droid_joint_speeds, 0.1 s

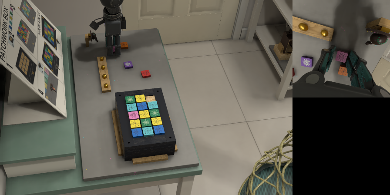R joints 122 23 35 78 -48 -63 11, 893 -210 841, 0 0 -100, 31 -95 0, 44. Torso joints 487. Camera 612 1012 1916, 8 -67 -74, -99 -15 3

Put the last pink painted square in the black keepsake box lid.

[-0.01, 0.00, 0.01, -0.01, 0.00, -0.01, -0.05, 0.61, -0.001]
